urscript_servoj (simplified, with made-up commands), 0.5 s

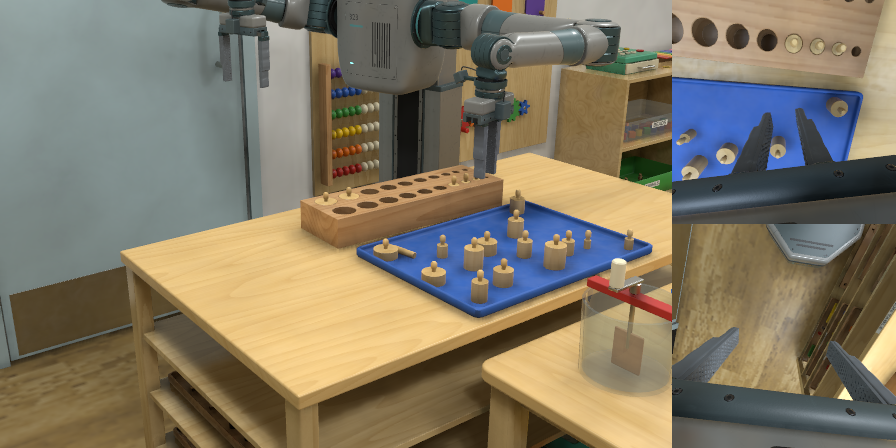R joints 104 32 -85 114 -74 97 -96, 511 -108 1017, 0 0 -100, 0 100 0, 128. L joints 85 87 -82 106 -89 92 -72, 456 587 890, -1 -2 -100, -100 1 1, 34. Torso joints 622. Base. Camera 1992 1497 1432, -70 -62 -35, -66 76 -1
right: servoj([1.8068, 0.5564, -1.4748, 1.9927, -1.2973, 1.6865, -1.6795])
right: rq_move(0)
left: servoj([1.4790, 1.5193, -1.4377, 1.8445, -1.5501, 1.6115, -1.2593])
left: rq_move(188)
set_torso([0.622])
set_base([0.000, 0.000, 0.0000])

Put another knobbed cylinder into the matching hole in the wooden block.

right: servoj([1.8068, 0.5579, -1.4746, 1.9940, -1.2968, 1.6866, -1.6796])
left: servoj([1.3971, 1.4730, -1.4526, 1.5140, -1.5821, 1.5141, -1.5449])
set_base([0.000, 0.000, 0.0003])
